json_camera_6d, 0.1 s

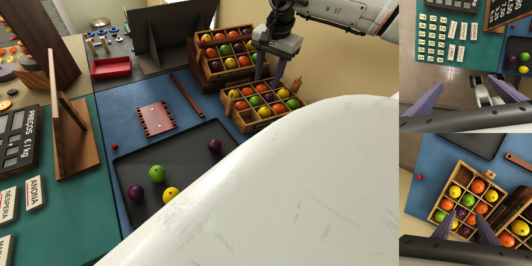R 229 -179 633, 12 54 83, -70 -55 46, 56. L -381 163 172, 0 62 79, 74 -53 41, 128. Base. Head -42 52. Camera 515, 0 -62 -79
{"right": {"position": [0.229, -0.179, 0.633], "rotation": [-0.708, 0.635, -0.309, -0.696, -0.553, 0.457], "gripper": 0.056}, "left": {"position": [-0.381, 0.163, 0.172], "rotation": [-0.670, -0.585, 0.457, 0.742, -0.528, 0.412], "gripper": 0.128}, "base": [0.000, 0.000, 0.000], "head": [-0.732, 0.908]}

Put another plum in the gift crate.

{"right": {"position": [0.201, -0.150, 0.614], "rotation": [-0.794, 0.574, -0.199, -0.582, -0.624, 0.522], "gripper": 0.056}, "left": {"position": [-0.381, 0.163, 0.171], "rotation": [-0.670, -0.585, 0.457, 0.742, -0.529, 0.412], "gripper": 0.128}, "base": [0.000, 0.000, 0.000], "head": [-0.730, 0.908]}
